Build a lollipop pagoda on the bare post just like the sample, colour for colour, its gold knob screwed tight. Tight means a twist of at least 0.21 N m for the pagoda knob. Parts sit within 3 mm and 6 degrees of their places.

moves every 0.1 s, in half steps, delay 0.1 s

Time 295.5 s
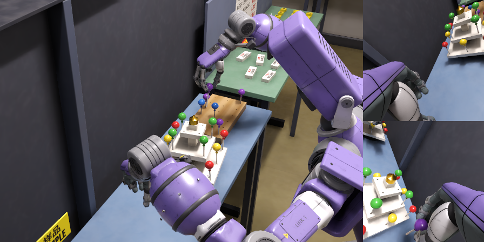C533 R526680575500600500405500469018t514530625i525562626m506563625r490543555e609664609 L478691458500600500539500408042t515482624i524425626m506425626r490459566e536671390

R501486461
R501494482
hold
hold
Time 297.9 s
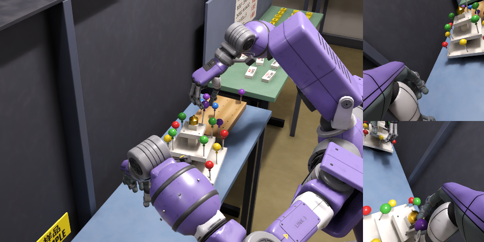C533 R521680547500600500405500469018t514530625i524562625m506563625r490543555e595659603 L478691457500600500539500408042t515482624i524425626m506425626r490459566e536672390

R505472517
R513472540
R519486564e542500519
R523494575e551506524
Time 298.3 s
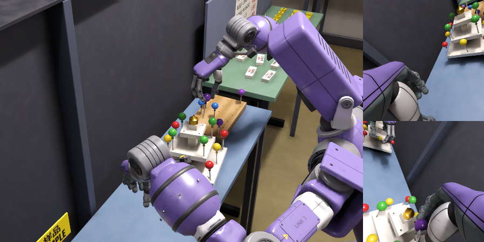C533 R523676555500600500405500469018t514530625i524562625m506563625r490543555e600658605 L478691457500600500539500408042t515482624i524425626m506425626r490459566e536672390

R523494573e544512521
R518502560
R514510544
R506508525
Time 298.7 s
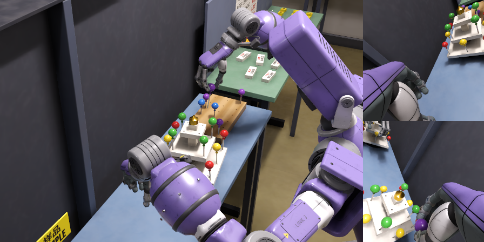C533 R527676567500600499405500469018t514530625i524562625m506563625r490543555e608661609 L478691457500600500539500408042t515482624i524425626m506425626r490459566e536671390

hold
R500502500
hold
R500500498
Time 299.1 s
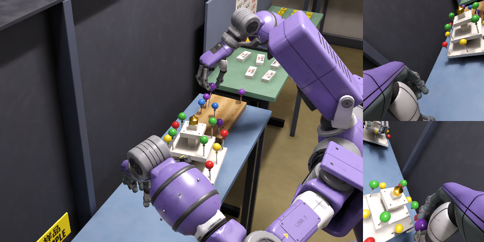C533 R528676568500600500405500469018t514530625i524562625m506563625r490543555e609662609 L478691457500600500539500408042t515482624i524425626m506425626r490459566e536671390

R496494489502502500500
R492490477502500498500
R487496460503500495500
R483502448503500495500
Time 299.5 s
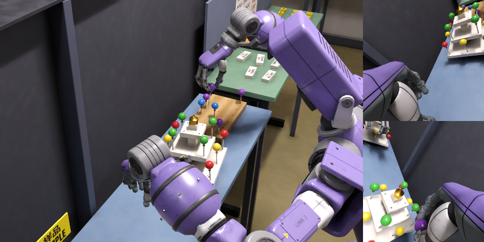C533 R526675564502600501405502469018t514530625i524562625m506563625r490543555e605660607 L478691457500600500539500408042t515482624i524425626m506425626r490459566e536671390

R480504443503500495500
R483502446503500495500e459476474
R482502444503500493500
R482502444503500495500
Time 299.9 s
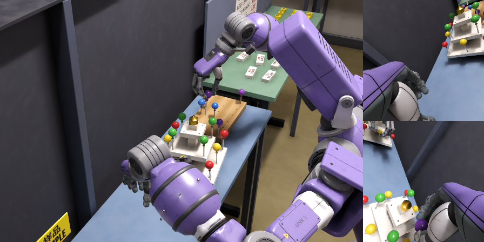C533 R523676553506600503405506469018t514530625i524562625m506563625r490543555e596656602 L478691457500600500539500408042t515482624i524425626m506425626r490459566e536671390

R484510456503500495500
R492516475m501497499
R496512490
hold
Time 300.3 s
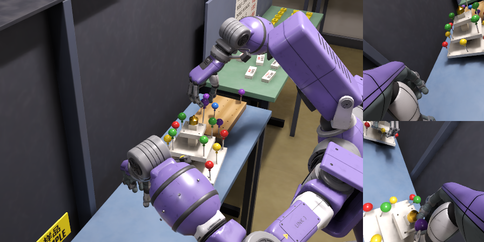C533 R521678546508600505405509469018t514530625i524562625m507563625r490543555e591655599 L478691457500600500539500408042t515482624i524425626m506425626r490459566e536671390

hold
hold
R502500502
R502502502
R502504502
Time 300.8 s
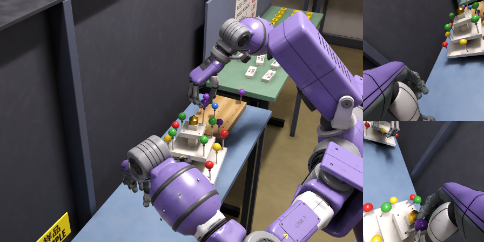C533 R521678547508600505405509469018t514530625i524562625m507563625r490543555e591655599 L478691457500600500539500408042t515482624i524425626m506425626r490459566e536671390

R500508500
R500510500
R500508500
R500504500
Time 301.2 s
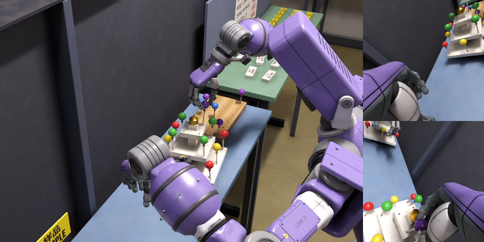C533 R521680547508600505405509469018t514530625i524562625m507563625r490543555e591656600 L478691457500600500539500408042t515482624i524425626m506425626r490459566e536671390

hold
hold
R494506499501500496500
R489510496501500494500
R491508495
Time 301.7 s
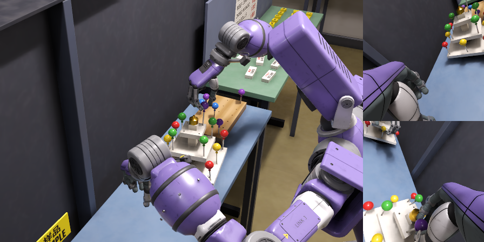C533 R520681546510599505406511469018t514530625i524562625m507563625r490543555e590656599 L478691457500600500539500408042t515482624i524425626m506425626r490459566e536671390

R498502498502500498500
R500500500t503511497i499494499
hold
hold
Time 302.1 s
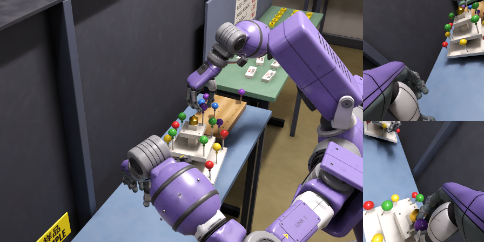C533 R520682546511599506406512469018t515530625i524562626m507563625r490543555e589656598 L478691457500600500539500408042t515482624i524425626m506425626r490459566e536671390

R498504500t501509498m500498500r500500501
R498508500t501508498i499494498
Ri499495498r500500502
Rt501507498m500498499r500499502
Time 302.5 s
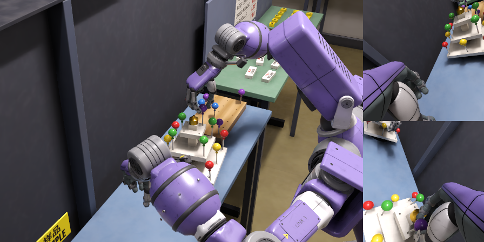C533 R519683546511599506406512469018t515530625i524562626m507563626r490543556e589657598 L478691457500600500539500408042t515482624i524425626m506425626r490459566e536671390

Rr500499502
Ri499495499m500499499r500499502
Ri499496499
hold
Rr500500501
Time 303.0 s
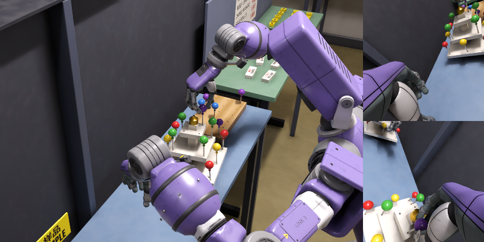C533 R519683546511599506406512469019t515530624i524563626m507564625r490542560e589657598 L478691457500600500539500408042t515482624i524425626m506425626r490459566e536671390

Rt501506499
Rt500505499i499497499
Rt500502500i500499500m500499500
Rt500499500i500501500m500501500r500500499
Ri500501500m500502500
Rt500498500i500502500m500502500
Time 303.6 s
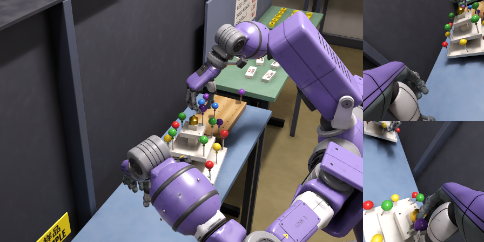C533 R519683546511599506406512469022t515528625i524564626m507565625r490542559e589657598 L478691457500600500539500408042t515482624i524425626m506425626r490459566e536671390

Rt500498500i500503500m500503500
Rt500495500i500507500m500505500r500500501
Rt500496500i500505500m500503500r500499504
Rr500499505
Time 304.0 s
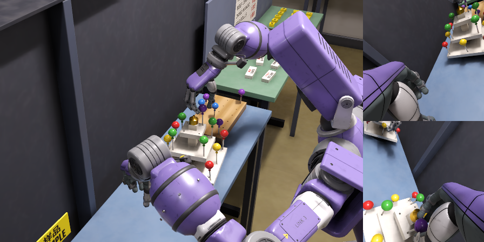C533 R519683546511599506406512469031t514524625i524570626m507570625r490541560e589657598 L478691457500600500539500408042t515482624i524425626m506425626r490459566e536671390

Rr500499505
Rt501500500
Rr500500502
hold
hold
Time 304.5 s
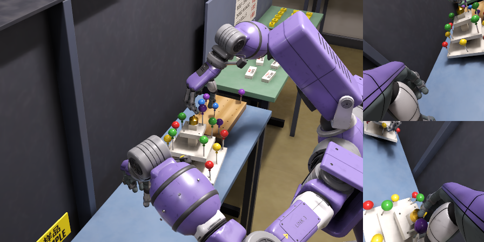C533 R519683546511599506406512469032t515523625i524570626m507569625r490540566e589657598 L478691457500600500539500408042t515482624i524425626m506425626r490459566e536671390

R500494500
R500484500
R501466504
R504456513
R510468545498500502500e527492514
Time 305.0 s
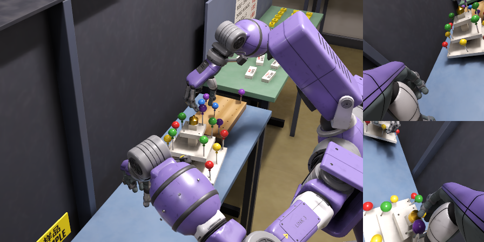C533 R519678547511599506406512469032t515523625i524570626m507569625r490540566e589654598 L478691457500600500539500408042t515482624i524425626m506425626r490459566e536671390

R519492576e550512534
R533524596497500505500e571534549
R544546594497500505500t500502500i499498500e582546551
R550550593497500505500m499499500e589548546
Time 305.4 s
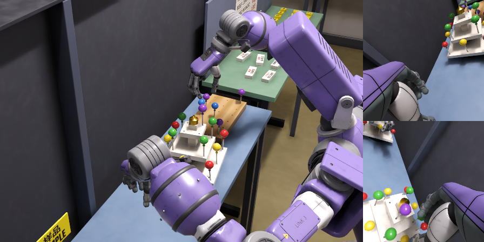C533 R524678562508600504405509469032t515523625i524570626m507569625r490540566e602660606 L478691458500600500539500408042t515482624i524425626m506425626r490459566e536671390

R553546594497500507500e596544538
R549558587497500507500
R543576576497500507500
R529596554497500505500
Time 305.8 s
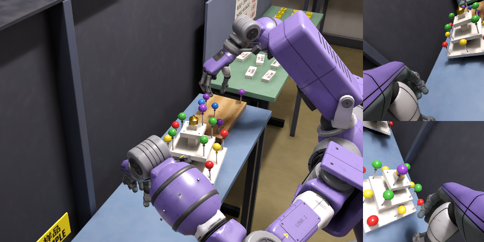C533 R535690580503600502405504469028t515525625i523568626m506569625r490540566e622670613 L478691457500600500539500408042t515482624i524425626m506425626r490459566e536671390

R518604533497500505500
R509602519
R506586509498500502500
R502550502
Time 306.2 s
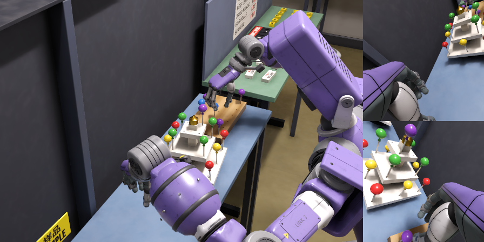C533 R538711587501600500405501469028t515525625i523568626m506568625r490540566e631678614 L478691457500600500539500408042t515482624i524425626m506425626r490459566e536671390

R500518500
hold
R500500500
R500502500
R502510500
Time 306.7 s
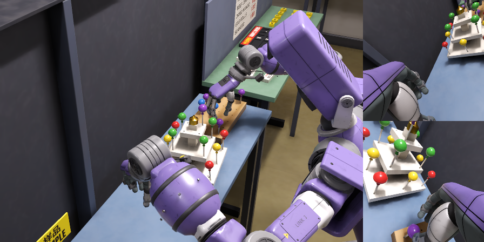C533 R538715587500600500405500469028t515525625i523568626m506568625r490540566e631679614 L478691457500600500539500408042t515482624i524425626m506425626r490459566e536671390

R502520500
R502528500
R500528500
R500524500
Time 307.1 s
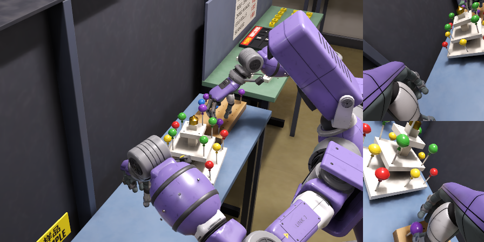C533 R538719587500600500405500469028t515525625i523568626m506568625r490540566e632681614 L478691457500600500539500408042t515482624i524425626m506425626r490459566e536671390

R500518500t500503500i500495500m500497500
R500510500t500505500i500493500m500495500
Rt500505500i500493500
R500502500t499505500i500495499m500495500
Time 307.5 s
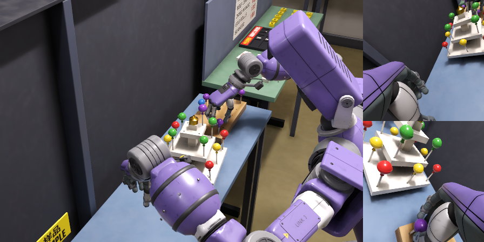C533 R538723587500600500405500469022t515528625i523564626m506565625r490540566e632681614 L478691457500600500539500408042t515482624i524425626m506425626r490459566e536671390

Rt500500499i500498499m500495500
Rt500504499i500495499m500499500
Rt501509497i499494498m500498498r500500498
Rt501511497r500500497
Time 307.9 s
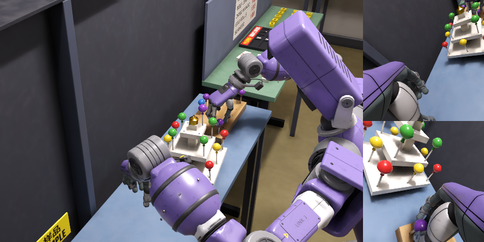C533 R538723587500600500405500469020t515528625i524562626m506563626r490540566e632681614 L478691457500600500539500408042t515482624i524425626m506425626r490459566e536671390

Ri499494498m500497498
Rt501509498r500500497
Rr500500497
R500494500t501509498i499493498
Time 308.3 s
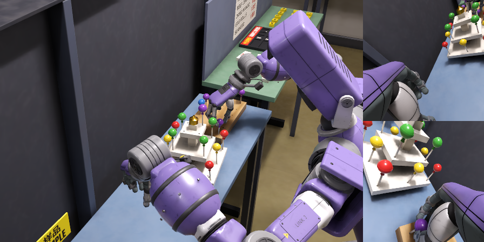C533 R538723587500600500405500469019t515529624i524562626m506563625r490541561e632681614 L478691457500600500539500408042t515482624i524425626m506425626r490459566e536671390

R500470500r500500497e496484501
R498438500t501510498e494476501
R495408497502496502500m500496499r500501497e484474501
R492392489502492500500e474468500
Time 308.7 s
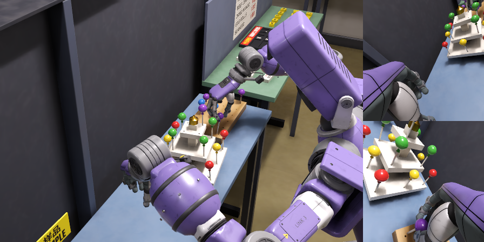C533 R538711587500600500405500468017t515530624i524561626m506563625r490541558e631677614 L478690457500600500539500408042t515482624i524425626m506425626r490459566e536671390

R484388478500490500500e455462498
R472388468500490500500r500501499
R459404452500490500500
R449420438500488500500
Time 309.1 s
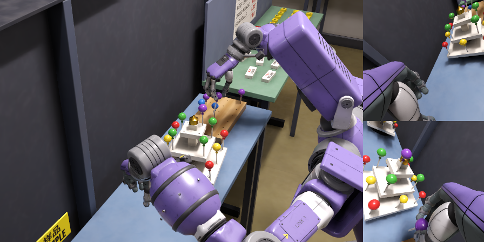C533 R533689581500600500408500461017t515530624i524561626m506563625r490542557e619670612 L478690457500600500539500408042t515482624i524425626m506425626r490459566e536671390

R436440424500488500500
R429456415500488500500e405462465
R426468413500488500500
R426468413500488500500
